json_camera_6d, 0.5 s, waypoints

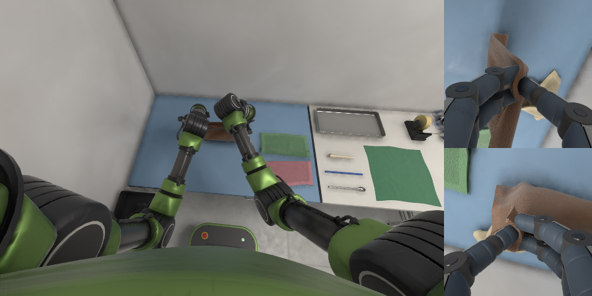R 93 -104 883, 2 26 97, -95 31 -6, 0, tips 0 -8 144, 12 5 146, -12 7 146. L -88 -115 890, 3 13 99, -8 -99 13, 0, tips 0 6 145, 12 -4 147, -12 -3 146. Base. Head 6 63. Camera 1752, 0 -45 -89
{"right": {"position": [0.093, -0.104, 0.883], "rotation": [0.317, 0.915, -0.251, -0.948, 0.312, -0.060], "gripper": 0.000, "thumb": [0.000, -0.008, 0.144], "index": [0.012, 0.005, 0.146], "middle": [-0.012, 0.007, 0.146]}, "left": {"position": [-0.088, -0.115, 0.890], "rotation": [-0.996, 0.083, 0.021, -0.080, -0.989, 0.127], "gripper": 0.000, "thumb": [0.000, 0.006, 0.145], "index": [0.012, -0.004, 0.147], "middle": [-0.012, -0.003, 0.146]}, "base": [0.000, 0.000, 0.000], "head": [0.101, 1.100]}

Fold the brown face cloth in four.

{"right": {"position": [0.088, -0.006, 0.907], "rotation": [0.317, 0.913, -0.256, -0.948, 0.313, -0.058], "gripper": 0.001, "thumb": [0.000, 0.021, 0.125], "index": [0.012, -0.019, 0.133], "middle": [-0.012, -0.017, 0.133]}, "left": {"position": [-0.096, -0.017, 0.913], "rotation": [-0.996, 0.084, 0.030, -0.082, -0.994, 0.077], "gripper": 0.000, "thumb": [0.000, -0.026, 0.124], "index": [0.012, 0.024, 0.131], "middle": [-0.012, 0.021, 0.132]}, "base": [0.000, 0.000, 0.000], "head": [0.103, 1.100]}
